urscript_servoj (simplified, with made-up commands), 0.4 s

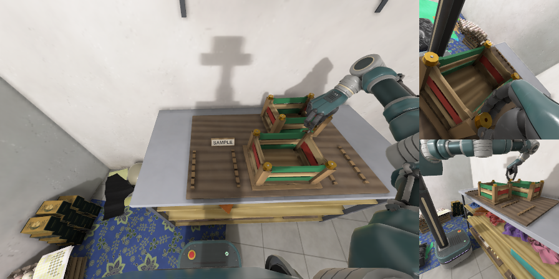R joints 87 57 -81 46 118 -111 -113, 514 -443 985, 0 1 -100, -34 94 1, 18, tips 14 27 124, 24 61 125, 6 59 126, -10 43 56, -22 42 50. Torso joints 670. Base. Camera 119 -21 1390, 64 0 -77, -2 -100 -1
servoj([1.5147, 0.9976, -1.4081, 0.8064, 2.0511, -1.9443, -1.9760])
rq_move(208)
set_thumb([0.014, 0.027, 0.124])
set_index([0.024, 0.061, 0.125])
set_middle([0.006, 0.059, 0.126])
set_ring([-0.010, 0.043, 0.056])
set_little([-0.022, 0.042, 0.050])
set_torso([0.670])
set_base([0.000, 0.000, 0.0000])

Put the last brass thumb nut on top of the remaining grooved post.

servoj([1.4927, 1.0063, -1.3943, 0.8089, 2.0788, -1.9421, -1.9848])
rq_move(248)
set_thumb([0.015, 0.042, 0.121])
set_index([0.023, 0.052, 0.122])
set_middle([0.006, 0.051, 0.122])
set_base([0.000, 0.000, 0.0002])
